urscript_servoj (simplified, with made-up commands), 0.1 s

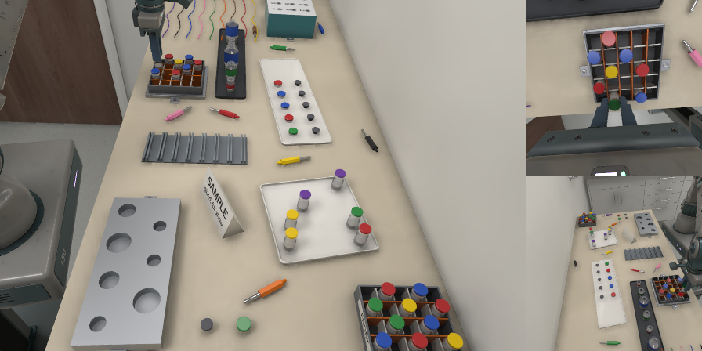R joints -45 35 15 91 -10 56 73, 368 460 69, -1 1 -100, -17 -99 0, 20. Torso joints 477. Camera 404 -495 587, 20 66 -72, 97 -22 7
servoj([-0.7929, 0.6079, 0.2653, 1.5834, -0.1719, 0.9725, 1.2754])
rq_move(208)
set_torso([0.477])

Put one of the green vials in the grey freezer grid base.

servoj([-0.7953, 0.6254, 0.2602, 1.5960, -0.1770, 0.9420, 1.2784])
rq_move(217)
